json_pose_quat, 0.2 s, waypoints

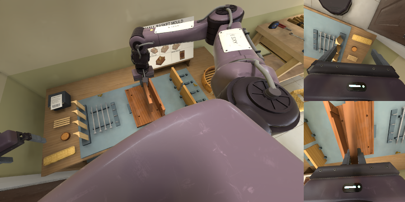R 477 -253 257, -1 0 -100, 35 94 -1, 18. L 438 332 334, 0 0 -100, 0 100 0, 110. Base. Head -36 61. Camera 109 -39 823, 38 -28 -88, -59 -80 0
{"right": {"position": [0.477, -0.253, 0.257], "rotation": [0.003, -0.176, -0.984, 0.003], "gripper": 0.018}, "left": {"position": [0.438, 0.332, 0.334], "rotation": [0.001, 0.000, -1.000, 0.000], "gripper": 0.110}, "base": [0.000, 0.000, 0.000], "head": [-0.636, 1.071]}

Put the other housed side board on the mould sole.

{"right": {"position": [0.492, -0.171, 0.194], "rotation": [0.003, -0.172, -0.985, 0.002], "gripper": 0.000}, "left": {"position": [0.438, 0.333, 0.334], "rotation": [0.000, 0.000, -1.000, 0.000]}, "base": [0.001, 0.000, 0.000]}
